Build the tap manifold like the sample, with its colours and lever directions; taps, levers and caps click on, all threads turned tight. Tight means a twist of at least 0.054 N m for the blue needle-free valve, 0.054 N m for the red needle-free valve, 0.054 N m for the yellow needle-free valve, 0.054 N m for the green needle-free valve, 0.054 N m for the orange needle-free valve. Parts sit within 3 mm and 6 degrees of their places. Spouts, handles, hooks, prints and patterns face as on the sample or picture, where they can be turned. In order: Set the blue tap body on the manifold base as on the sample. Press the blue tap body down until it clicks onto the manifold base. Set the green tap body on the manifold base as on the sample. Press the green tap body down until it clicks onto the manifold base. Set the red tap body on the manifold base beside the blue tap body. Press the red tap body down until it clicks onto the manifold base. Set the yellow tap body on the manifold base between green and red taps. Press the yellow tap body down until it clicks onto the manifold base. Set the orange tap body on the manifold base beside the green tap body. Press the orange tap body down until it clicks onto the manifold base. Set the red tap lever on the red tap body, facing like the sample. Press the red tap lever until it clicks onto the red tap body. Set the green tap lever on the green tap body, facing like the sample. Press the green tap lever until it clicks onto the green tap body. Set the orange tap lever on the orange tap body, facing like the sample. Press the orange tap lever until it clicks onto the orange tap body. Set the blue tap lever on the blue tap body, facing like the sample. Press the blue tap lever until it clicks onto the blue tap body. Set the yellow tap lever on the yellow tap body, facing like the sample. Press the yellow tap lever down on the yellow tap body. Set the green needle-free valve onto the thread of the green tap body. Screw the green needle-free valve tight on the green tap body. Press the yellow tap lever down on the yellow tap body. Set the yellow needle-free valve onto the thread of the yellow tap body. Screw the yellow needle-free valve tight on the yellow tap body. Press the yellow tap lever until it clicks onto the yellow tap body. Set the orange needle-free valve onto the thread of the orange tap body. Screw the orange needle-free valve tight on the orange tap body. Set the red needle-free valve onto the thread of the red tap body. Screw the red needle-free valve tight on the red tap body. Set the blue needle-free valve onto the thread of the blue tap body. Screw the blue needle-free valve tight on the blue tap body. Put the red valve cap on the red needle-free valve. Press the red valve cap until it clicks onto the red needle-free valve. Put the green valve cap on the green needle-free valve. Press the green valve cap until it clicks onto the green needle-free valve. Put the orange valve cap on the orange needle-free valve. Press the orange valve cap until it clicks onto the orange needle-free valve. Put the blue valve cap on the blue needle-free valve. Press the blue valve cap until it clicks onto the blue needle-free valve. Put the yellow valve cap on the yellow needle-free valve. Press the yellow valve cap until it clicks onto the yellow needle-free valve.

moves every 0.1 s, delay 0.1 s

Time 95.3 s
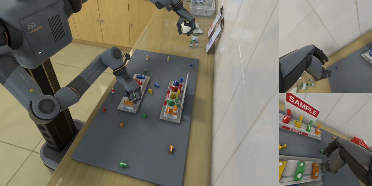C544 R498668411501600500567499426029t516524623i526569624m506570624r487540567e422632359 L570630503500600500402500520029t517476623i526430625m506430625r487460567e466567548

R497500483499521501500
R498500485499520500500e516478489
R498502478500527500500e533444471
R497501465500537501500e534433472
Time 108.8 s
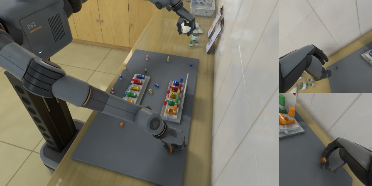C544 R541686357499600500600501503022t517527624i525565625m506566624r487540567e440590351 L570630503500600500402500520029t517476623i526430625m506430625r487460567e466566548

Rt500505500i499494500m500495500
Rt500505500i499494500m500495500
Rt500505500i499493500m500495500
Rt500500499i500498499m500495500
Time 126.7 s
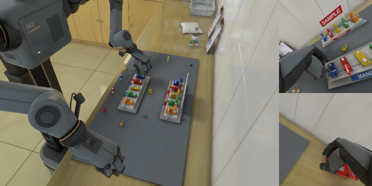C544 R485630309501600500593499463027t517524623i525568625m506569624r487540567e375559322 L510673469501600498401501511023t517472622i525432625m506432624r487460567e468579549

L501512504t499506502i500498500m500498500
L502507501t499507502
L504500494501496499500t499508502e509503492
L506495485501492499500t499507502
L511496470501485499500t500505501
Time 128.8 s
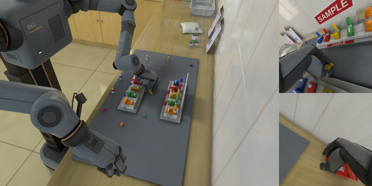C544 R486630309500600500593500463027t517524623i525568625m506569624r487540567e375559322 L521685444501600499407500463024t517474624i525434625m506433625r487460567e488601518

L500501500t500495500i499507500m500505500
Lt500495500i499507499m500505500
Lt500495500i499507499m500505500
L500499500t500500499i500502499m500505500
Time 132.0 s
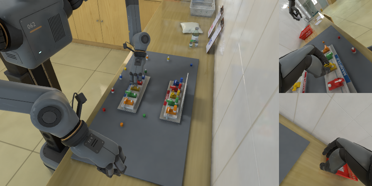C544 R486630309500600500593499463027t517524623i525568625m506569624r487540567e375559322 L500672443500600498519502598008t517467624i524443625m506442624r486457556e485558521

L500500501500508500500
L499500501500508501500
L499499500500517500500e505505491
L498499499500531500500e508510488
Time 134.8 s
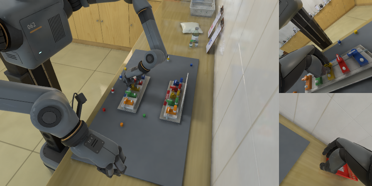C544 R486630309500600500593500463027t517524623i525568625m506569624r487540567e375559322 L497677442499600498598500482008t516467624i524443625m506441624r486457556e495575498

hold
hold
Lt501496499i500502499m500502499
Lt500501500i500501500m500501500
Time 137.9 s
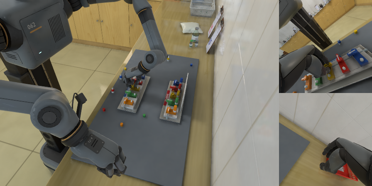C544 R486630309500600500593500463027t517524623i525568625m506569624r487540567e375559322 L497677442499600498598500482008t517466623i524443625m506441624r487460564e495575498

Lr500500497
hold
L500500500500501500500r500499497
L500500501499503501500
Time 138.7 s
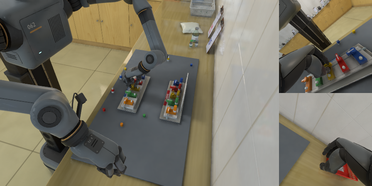C544 R486630309500600500593500463027t517524623i525568625m506569624r487540567e375559322 L497677442498600497597501477008t517466623i524443625m506441624r487459558e495576497

hold
Lt501495499i500503499m500502499
Lt500499500i500501500m500501500
Lt500501500i500499500m500499500
L500500501t500501500i500498500m500498500
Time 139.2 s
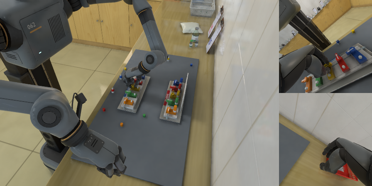C544 R486630309500600500593499463027t517524623i525568625m506569624r487540567e375559322 L497677442498600497597501477010t517467624i524442625m506440625r487458557e495576497

Lt500502500i500498500m500498500
Lt500503500i500497500m500497500
Lt500506500i501491500m500493500r500501504
Lm500495500r500501505
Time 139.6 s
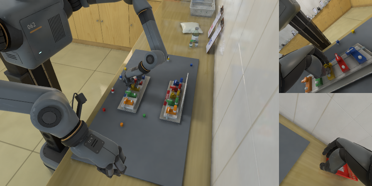C544 R486630309500600500593500463027t517524623i525568625m506569624r487540567e375559322 L497677443498600497597501477015t516470624i525439625m506437624r487458557e495576497

Li501495500r500501505
Lt500505500m500499500r500501505
Lt500505500r500501504
Lt500506500r500500503
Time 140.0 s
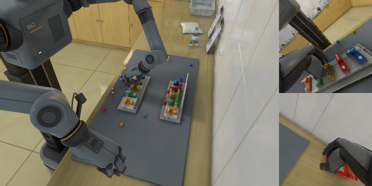C544 R486630309500600500593499463027t517524623i525568625m506569624r487540567e375559322 L497677443498600497597502477022t517471623i525432625m506433625r487460564e495576497

Lt500506501
Lt500506501r500500501
Lt500506501
Lt500507501
hold
Lt500499501i499507499m500505500
Lt500498501
Lm500505500
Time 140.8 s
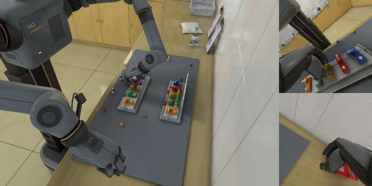C544 R486630309500600500593499463027t517524623i525568625m506569624r487540567e375559322 L496677443498600497597502477022t517472623i525434625m506433625r487460567e495576497

Lt499497500i500504500m500505500
Lt499496500i500503500m500505500
Li500504500m500505500
Lt500496500i500504500m500500499
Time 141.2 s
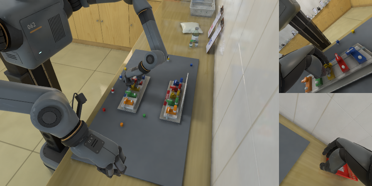C544 R486630309500600500593500463027t517524623i525568625m506569624r487540567e375559322 L497677443498600497597501477012t517469623i525441624m506440625r487460567e495576497

L500500500t500499500i500499500m500502499
Lt501495498i500501499m500504498r500500499
Lt501492498i500502499m500505499r500500497
hold
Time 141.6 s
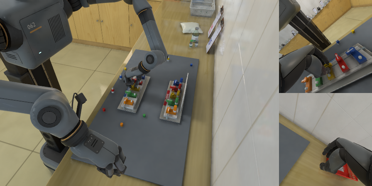C544 R486630309500600500593500463027t517524623i525568625m506569624r487540567e375559322 L497677443498600497597501477010t517468624i525441624m506440625r487460566e495576497

Li500503499r500500497
Lt500494498m500505498r500500497
Lr500500497
Lr500500497
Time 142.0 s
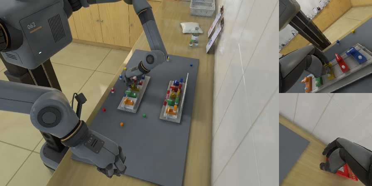C544 R486630309500600500593500463027t517524623i525568625m506569624r487540567e375559322 L497677443498600497597501477008t517466624i525442624m506441625r487460562e495576497

hold
L500500500500498501500r500499498
L500500500500497501500
L500500500499496500500
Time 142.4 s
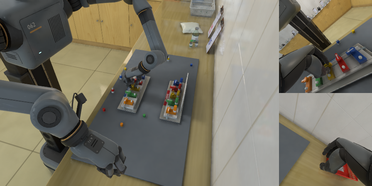C544 R486630309500600500593500463027t517524623i525568625m506569624r487540567e375559322 L497677442497600497598502478008t517467623i524442624m506441625r487460559e495576497

L500500500499497500500r500499498
hold
hold
Lt500497499i500501500m500502499
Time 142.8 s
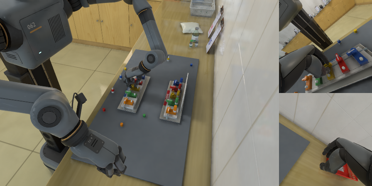C544 R486630309500600500593499463027t517524623i525568625m506569624r487540567e375559322 L497677442497600496598502482008t517467623i524442624m506441625r487458557e495576498

Lt500501500i500501500m500501500r500500501
Li500499500m500499500
Lt500501500i500498500m500498500
Lt500502500i500497500m500497500
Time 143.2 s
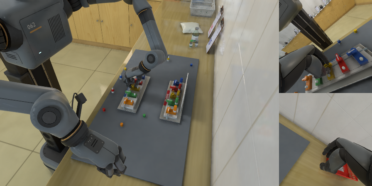C544 R486630309500600500593499463027t517524623i525568625m506569624r487540567e375559322 L497677442497600496598502482010t517468623i525442624m506440625r487458558e495576498

Lt500503500i500497500m500497500
Lt500506500i501494500m500493500r500501503
Lt500506500i501494500r500501505
Lt500507500m500496499r500502506
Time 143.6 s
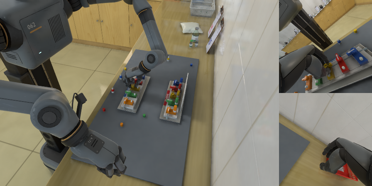C544 R486630309500600500593500463027t517524623i525568625m506569624r487540567e375559322 L497677442497600496598502482017t517470623i525438624m506436625r487458559e495576498

Lt500507501r500501505
Lt500507501r500500504
Lt499507501
Lt499507501
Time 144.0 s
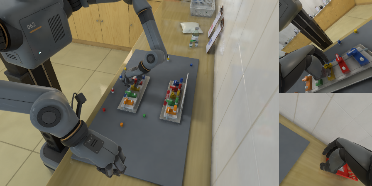C544 R486630309500600500593499463027t517524623i525568625m506569624r487540567e375559322 L496677442497600496598502482023t517472623i525433624m506432624r487460565e495576498

Lt499508501
hold
L502498500t499509501
L502493500
L499490499t499509501
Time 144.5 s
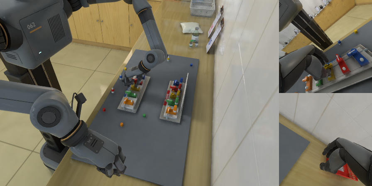C544 R486630309500600500593499463027t517524623i525568625m506569624r487540567e375559322 L497676443497600496598502482025t517475623i525433624m506432624r487459566e495576499

L494490499501500499500t499507501
L489493499502500498500t500498500
L485497500502500498500t501493500
L487502500501500498500
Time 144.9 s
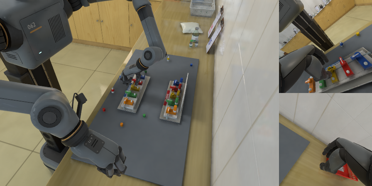C544 R486630309500600500593500463027t517524623i525568625m506569624r487540567e375559322 L494672442499600497598500482031t516480624i525433624m506432624r487459566e495573500

L493506499
L498509498
L500511498
L500514498501501501500t498498499
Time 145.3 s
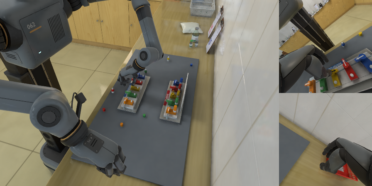C544 R486630310501600500593499463027t517524623i525568625m506569624r487540567e375559322 L491673442501600498598498482026t518476624i525433624m506432624r487459566e495572499

L499516499e502509489
L499516500t496498500
L499516500
Lt494498501
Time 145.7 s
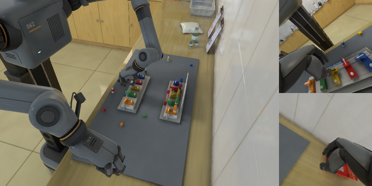C544 R485630310501600500593499464027t517524623i525568625m506569624r487540567e375559322 L491674441504600499598496482025t520474623i525433624m506432624r487459566e495572497

hold
Lt493499501
L498514502t493501501i500498500m500499500
L498510503t492502501
L499503505500497504500
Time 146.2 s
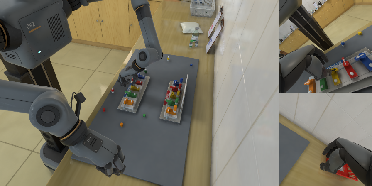C544 R486630310501600500593499464027t517524623i525568625m506569624r487540567e375559322 L491674441504600499598496482025t519474623i525433624m506432624r487459566e495571498

L501495508499492504500t493501500
L506490515499482503500
L511489523500469502500t502500500
L514493530500459501500t504500500
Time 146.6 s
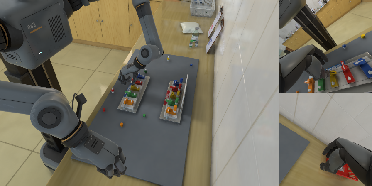C544 R486631309500600500593500463027t517524623i525568625m506569624r487540567e375559322 L493672444501600499600498495028t512476624i526431624m506431624r487459566e494570505

R500499502 L515497532499455501500t505500500
L516499532499454501500e473502555
L517501531500454501500
R499501499 L517502530500454500500
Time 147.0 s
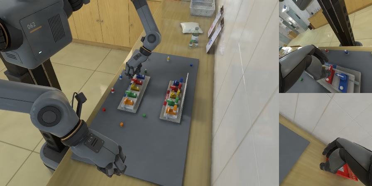C544 R486630310500600500593499463027t517524623i525568625m506569624r487540567e375559322 L499669458501600499582500557028t517476624i526431624m506431624r487459566e485569528

L517503529500455500500
L516505530500455500500
R500500500 L517507531500454499500
L517509531500455499500
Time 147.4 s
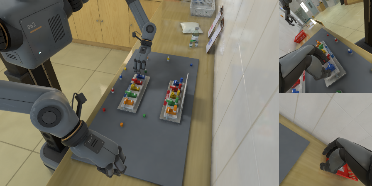C544 R486630309500600500593500464027t517524623i525568625m506569624r487540567e375559322 L507671471500600499527501596028t517476624i526431624m506431624r487459566e471568544

L517511529500456500500
L514510524500463500500
L509507516501475499500
L505504508501487499500
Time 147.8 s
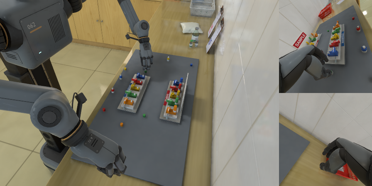C544 R486630310500600500593499463027t517524623i525568625m506569624r487540567e375559322 L514675484500600499463501593028t517476624i526431624m506431624r487459566e460568552

hold
L501500500
hold
hold
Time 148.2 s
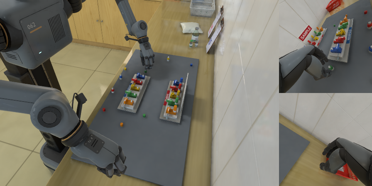C544 R486630309500600500593500463027t517524623i525568625m506569624r487540567e375559322 L516676487501600500453501588028t517476624i526431624m506431624r487459566e459568553

L500503498
L500506497
L500510497
L501512498
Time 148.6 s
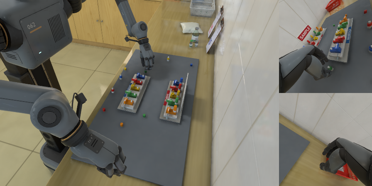C544 R486630309500600500593499463027t517524623i525568625m506569624r487540567e375559322 L516677486501600500453501588028t517476624i526431624m506431624r487459566e460569553

L501513498
L501512499t500497500i500502500m500502500
L500509500t500495500i500504500m500504500
L500505500t500495500m500504500
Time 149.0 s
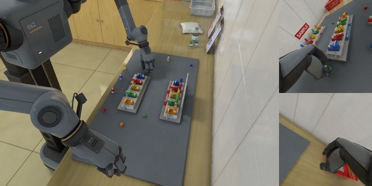C544 R486630309500600500593500463027t517524623i525568625m506569624r487540567e375559322 L516683485501600500453500588025t517474624i525432624m506432624r487459566e462572552

L500502500t500495500i500504500m500504500
Lt500496500i500504500m500504500
Lt500496500i500504500m500504500
Lt500495500i500504500m500504500
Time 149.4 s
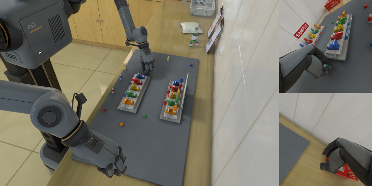C544 R486630309500600500593500463027t517524623i525568625m506569624r487540567e375559322 L516684485501600500453501588014t517468624i525437624m506437624r487459566e462574552

Lt500495500i500504500m500504500
Lt500495500i500504500m500505500
Lt500498499i500501500m500501500
L500496500t500494498i500501499m500501499r500500499
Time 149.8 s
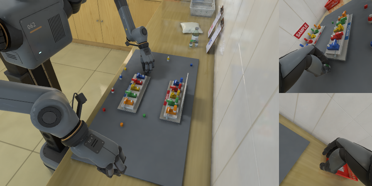C544 R486630309500600500593499463027t517524623i525568625m506569624r487540567e375559322 L516684485501600500453501588008t517466624i525440625m506441625r487459566e462574552

L499492499t501490497i500503499m500503498r500500497
L497484491t501489496i500505498m500505497
L494478482r500500497
L492477472t501491497i500506498m500506498r500500497
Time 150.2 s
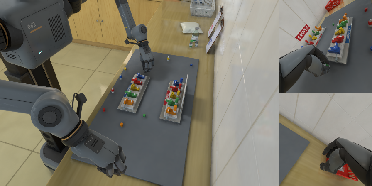C544 R486630310500600500593500463027t517524623i525568625m506569624r487540567e375559322 L515679483501600500453501588006t517464623i525440624m506440624r487459564e461571552

L491479465500499500500r500500497
L490483461500496500500r500500497
L489487459500491500500
L490492461499481500500r500499497e517499486
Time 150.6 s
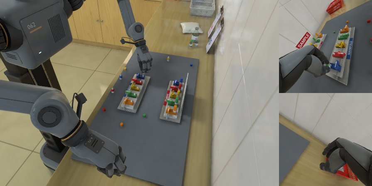C544 R486630309500600500593500463027t517524623i525568625m506569624r487540567e375559322 L511670467501600500449501586006t517464623i525441624m506441624r487459560e466564547

L491496467500470500500e516513489
L492499473500462500500e519521488
L493499475500458500500r500499499e525525481
L493499475500457500500
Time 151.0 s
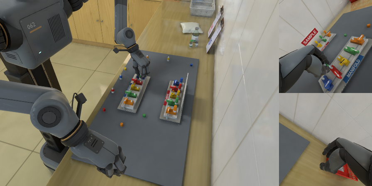C544 R486630309500600500593499463027t517524623i525568625m506569624r487540567e375559322 L507669453501600499416501554006t517464623i525441624m506441624r487458558e474567541

L493499475501457500500
L494499474501457499500
L494499474501456499500e530520442
L494499474500456499500e523519440
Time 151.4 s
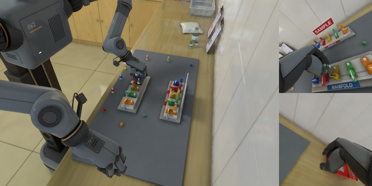C544 R486630309500600500593500463027t517524623i525568625m506569624r487540567e375559322 L504668443500600499400500492006t517464623i525441624m506441624r486458557e488576524

L494500475500457499500e517520442
L493501475500458500500e510517446
L493501476500460500500e505516451
L495501481500468500500e501515463
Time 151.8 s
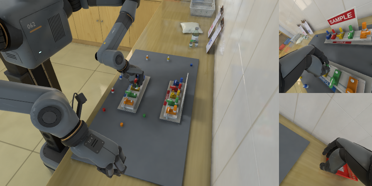C544 R486630309500600500593499463027t517524623i525568625m506569624r487540567e375559322 L501668432501600499424500435006t517464623i525441624m506441624r486458557e495583500

L496502488500479500500e499517480
L498501494500490500500e499512493
L499501499500497500500
hold
